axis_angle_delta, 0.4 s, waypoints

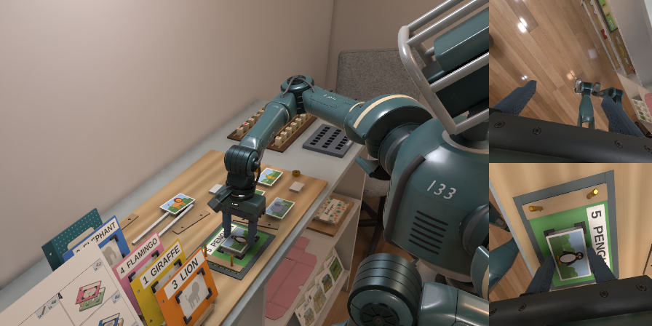R 344 -321 43, 0 0 -100, 72 -69 0, 54. L 393 339 265, 0 0 -100, 0 -100 0, 110. Base. Camera 633 662 827, -25 -83 -49, -96 28 2

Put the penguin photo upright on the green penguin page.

right position: 0.0 0.0 -0.2; rotation: -0.23 -0.83 0.50 0.1; gripper: 4.4
left position: 0.0 0.0 0.0
base: 0.0 0.0 0.0
